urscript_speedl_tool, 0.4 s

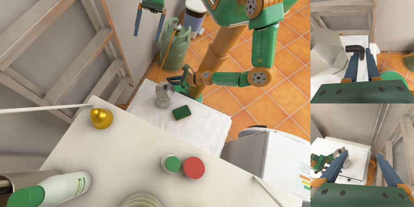R -27 479 476, -24 56 -79, -96 1 29, 80. L 83 734 409, -73 63 28, 35 0 94, 18. Camera 849, 2 94 35, 100 -2 0

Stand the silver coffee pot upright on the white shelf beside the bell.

speedl(in_tool([0.000, 0.000, 0.000, 0.00, 0.00, 0.00]), a=5) # right
rq_move(0) # right
speedl(in_tool([0.002, 0.002, -0.001, -0.01, -0.01, -0.01]), a=5) # left
rq_move(253) # left
